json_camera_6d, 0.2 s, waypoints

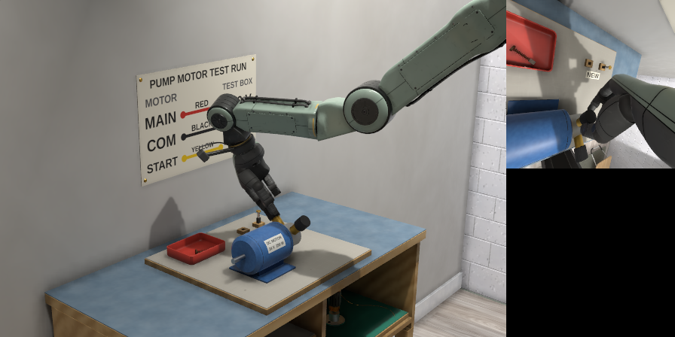R 43 101 1755, 53 82 -22, 1 26 97, 15, tips 19 33 149, 21 80 149, 8 54 83, -13 49 75. Base. Camera 751, 0 -95 -30
{"arm": {"position": [0.043, 0.101, 1.755], "rotation": [-0.848, 0.515, -0.129, 0.008, 0.255, 0.967], "gripper": 0.015, "thumb": [0.019, 0.033, 0.149], "index": [0.021, 0.080, 0.149], "middle": [0.008, 0.054, 0.083], "ring": [-0.013, 0.049, 0.075]}, "base": [0.000, 0.000, 0.000]}

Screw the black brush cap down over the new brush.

{"arm": {"position": [0.043, 0.101, 1.755], "rotation": [-0.847, 0.516, -0.128, 0.010, 0.256, 0.967], "gripper": 0.005, "thumb": [-0.001, 0.041, 0.149], "index": [0.039, 0.073, 0.149], "middle": [0.008, 0.054, 0.083], "ring": [-0.013, 0.049, 0.074]}, "base": [0.000, 0.000, 0.000]}
